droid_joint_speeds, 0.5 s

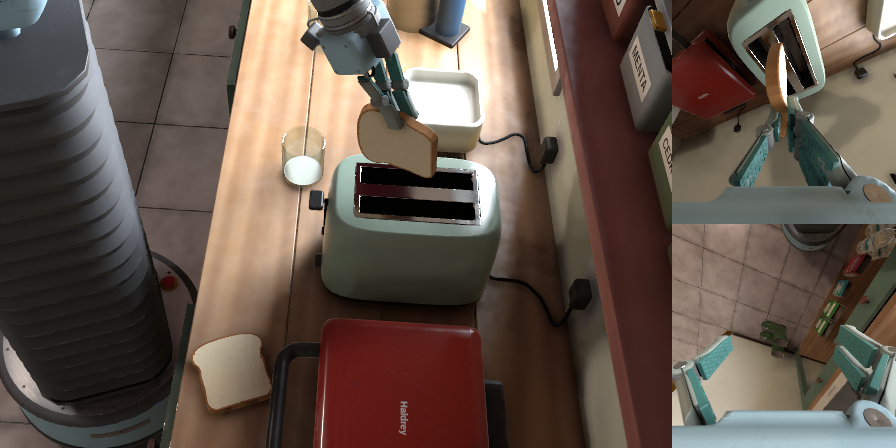R joints 70 0 45 0 -115 0, 553 -212 266, 0 0 -100, 0 100 0, 120. L joints 27 73 110 54 -109 50, 376 527 352, 31 38 -87, -67 74 9, 7. Torso joints 488. Camera 1008 210 1059, -55 21 -81, 30 95 4

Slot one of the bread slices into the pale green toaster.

[0.00, 0.00, 0.00, 0.00, 0.00, 0.00, 0.00, 0.04, -0.14, -0.53, -0.17, -0.04, 0.27, 0.93, 0.000]
